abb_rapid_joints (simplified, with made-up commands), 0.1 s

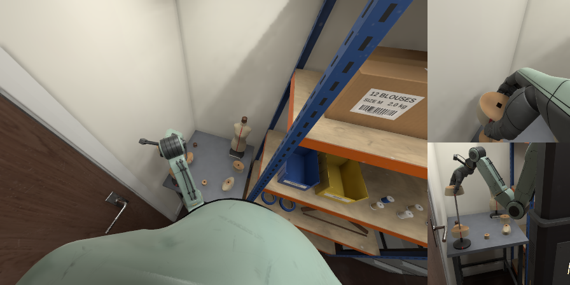R joints -48 12 133 -4 -101 43, 407 402 390, -9 44 -89, 98 20 0, 69, tips 20 11 149, 27 98 150, 5 100 150, -16 94 145. Torso joints 722. Base. Head 21 52. Camera 100 27 975, 57 22 -79, 36 -93 0
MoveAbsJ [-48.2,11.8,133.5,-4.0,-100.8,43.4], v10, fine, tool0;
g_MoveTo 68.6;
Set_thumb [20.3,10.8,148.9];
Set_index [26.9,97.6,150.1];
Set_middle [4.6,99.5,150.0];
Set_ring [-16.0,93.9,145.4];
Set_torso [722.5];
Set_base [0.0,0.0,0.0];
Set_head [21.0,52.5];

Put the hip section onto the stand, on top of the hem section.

MoveAbsJ [-48.2,11.3,133.2,-3.9,-99.9,43.4], v30, fine, tool0;
g_MoveTo 54.2;
Set_thumb [21.8,47.9,142.8];
Set_index [26.6,75.6,147.0];
Set_middle [5.9,85.8,147.8];
Set_ring [-16.0,90.4,144.6];
Set_base [0.1,0.0,0.0];
